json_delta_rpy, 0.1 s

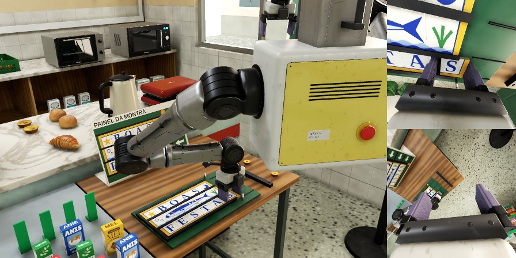R 507 -60 544, 21 0 -98, 0 -100 0, 94. L 254 159 25, -1 0 -100, 57 -82 0, 57. Base. Camera -724 388 697, 92 -10 -39, -12 -99 -2

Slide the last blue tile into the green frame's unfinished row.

{"left": {"position": {"x": 1.0, "y": 0.3, "z": 2.0}, "rotation": {"roll": 3.0, "pitch": 2.0, "yaw": 0.0}}}
